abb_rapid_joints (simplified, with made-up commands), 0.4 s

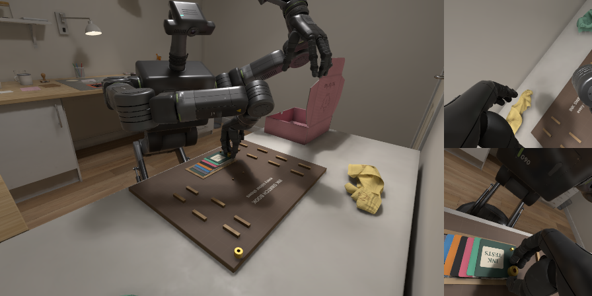R joints 112 1 -84 70 127 -106 -101, 451 60 804, 0 0 -100, -100 5 0, 19, tips 14 30 125, 23 63 125, 7 64 126, -10 40 66, -22 39 59. L joints 149 45 -85 94 93 -97 50, 542 210 1067, 0 0 -100, -100 0 0, 96, tips 15 12 123, 21 -106 124, 4 -106 125, -13 -107 122, -28 -104 102. Torso joints 94. Camera 1016 -289 1121, -79 44 -42, 47 88 4
T_ROB_R: MoveAbsJ [111.6,0.7,-84.2,69.7,127.4,-105.5,-100.6], v10, fine, tool0;
T_ROB_R: g_MoveTo 18.8;
T_ROB_R: Set_thumb [14.5,29.5,124.6];
T_ROB_R: Set_index [23.3,63.2,125.4];
T_ROB_R: Set_middle [6.6,63.6,125.5];
T_ROB_R: Set_ring [-9.8,40.5,66.2];
T_ROB_R: Set_little [-21.6,39.4,59.3];
T_ROB_L: MoveAbsJ [148.5,44.5,-84.9,93.8,92.6,-97.1,49.6], v10, fine, tool0;
T_ROB_L: g_MoveTo 96.0;
T_ROB_L: Set_thumb [15.1,12.0,123.1];
T_ROB_L: Set_index [21.1,-105.7,124.2];
T_ROB_L: Set_middle [4.0,-106.2,125.3];
T_ROB_L: Set_ring [-12.5,-106.9,121.5];
T_ROB_L: Set_little [-28.1,-104.4,102.2];
Set_torso [93.6];

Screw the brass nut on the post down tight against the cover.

T_ROB_R: MoveAbsJ [119.6,-8.0,-95.8,64.1,129.1,-115.1,-132.3], v150, fine, tool0;
T_ROB_R: Set_thumb [14.6,29.4,124.6];
T_ROB_R: Set_index [23.3,63.1,125.5];
T_ROB_R: Set_ring [-9.9,40.6,66.2];
T_ROB_R: Set_little [-21.1,39.4,59.4];
T_ROB_L: MoveAbsJ [148.5,44.3,-84.9,93.7,92.6,-97.1,49.6], v10, fine, tool0;
